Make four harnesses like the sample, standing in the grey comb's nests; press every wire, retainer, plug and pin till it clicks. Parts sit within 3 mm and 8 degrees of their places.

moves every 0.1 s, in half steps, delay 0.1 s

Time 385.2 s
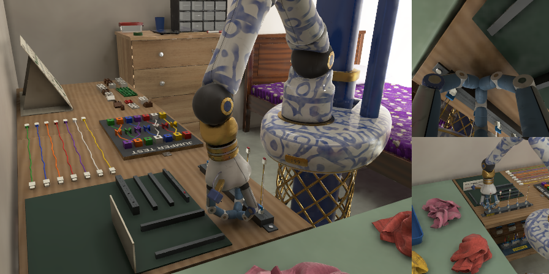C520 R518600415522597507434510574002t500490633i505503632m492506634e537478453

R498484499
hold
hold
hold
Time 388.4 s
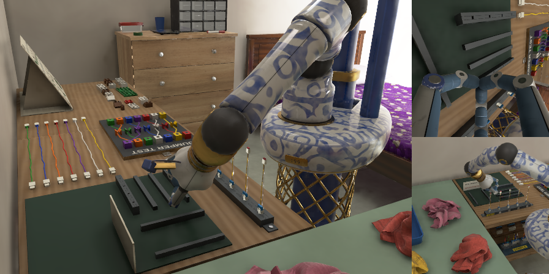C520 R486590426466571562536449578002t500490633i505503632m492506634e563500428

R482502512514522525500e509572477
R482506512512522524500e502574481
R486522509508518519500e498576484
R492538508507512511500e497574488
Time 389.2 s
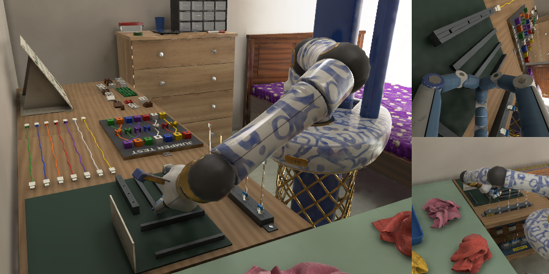C520 R482595430467554577563452561002t500490633i505503632m492506634e565525421

R500500500499502502500
R500500502497502505500
R500500502497502505500e508504498
R500500502495504505500e512512497
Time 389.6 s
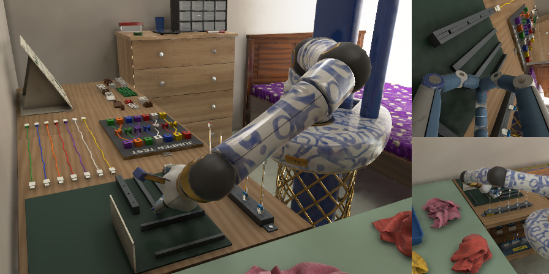C520 R482595430466554577565454561002t500490633i505503632m492506634e565525421

R500502500495504505500
R500502500497502505500e508510498
R499502502497502505500e508510498
R500502502495502505500e512512497
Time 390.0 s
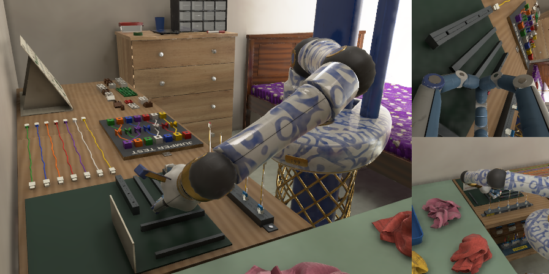C520 R482595430466555576568458561002t500490633i505503632m492506634e567527421

R500502502495504505500
R500502502497504505500e510514500
R499500502497502505500
R500500502497502505500e514516499
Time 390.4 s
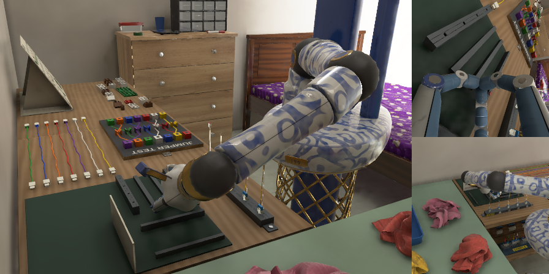C520 R482596431466556575571463560002t500490633i505503632m492506634e569530420

R500500502497502503500
hold
hold
hold
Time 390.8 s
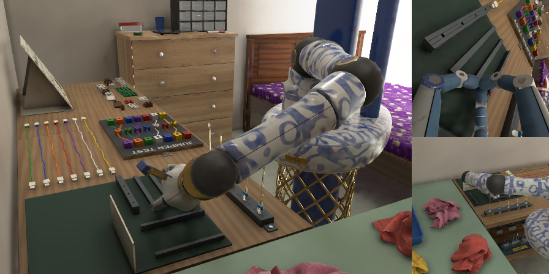C520 R482596431466557575572465560002t500490633i505503632m492506634e571532420

R500500500
R500502500e504512499
Re508514500
R500504502
hold
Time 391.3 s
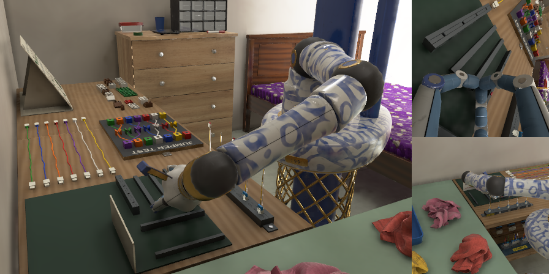C520 R482597431465557575572465560002t500490633i505503632m492506634e572533420

hold
hold
R502500500
R501500498
R501500498
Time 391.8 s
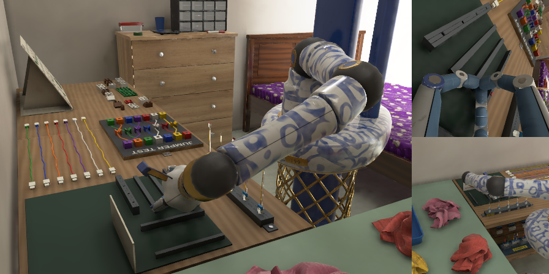C520 R482597431466557575572465560002t500490633i505503632m492506634e572534420

hold
R501502498
hold
hold
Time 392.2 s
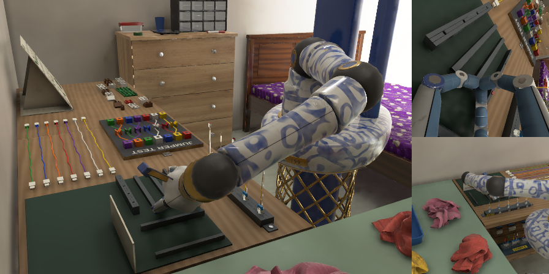C520 R482597430466557575572465560002t500490633i505503632m492506634e572534420

hold
Rt500501499i499499499m502497498
Rt500500501i499500500m501500500
Rt500499500i501501500m499501500
